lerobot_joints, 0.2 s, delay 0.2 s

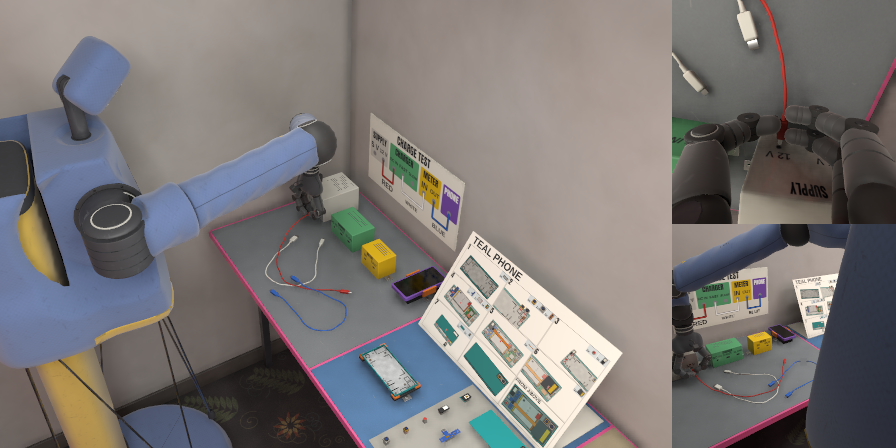R joints 93 -17 -118 66 -64 16 70, 726 333 34, -4 0 -100, -26 97 1, 4, tips 0 -15 158, 15 10 159, -15 12 160. Torso joints 730. Camera 68 -1416 1447, 31 72 -62, 92 -40 0
{"j1.pos": 92.8, "j2.pos": -16.8, "j3.pos": -118.2, "j4.pos": 66.2, "j5.pos": -64.3, "j6.pos": 15.9, "j7.pos": 70.5, "grip.pos": 3, "thumb_x.pos": 0.0, "thumb_y.pos": -15.3, "thumb_z.pos": 158.4, "index_x.pos": 15.2, "index_y.pos": 10.2, "index_z.pos": 159.4, "middle_x.pos": -15.2, "middle_y.pos": 11.9, "middle_z.pos": 160.0, "t1.pos": 730.2}

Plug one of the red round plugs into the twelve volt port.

{"j1.pos": 92.4, "j2.pos": -17.0, "j3.pos": -117.8, "j4.pos": 64.4, "j5.pos": -65.1, "j6.pos": 16.0, "j7.pos": 69.0, "grip.pos": 0, "thumb_x.pos": 0.0, "thumb_y.pos": -1.2, "thumb_z.pos": 149.5, "index_x.pos": 15.2, "index_y.pos": -1.0, "index_z.pos": 153.1, "middle_x.pos": -15.2, "middle_y.pos": -0.5, "middle_z.pos": 153.5, "t1.pos": 730.0}
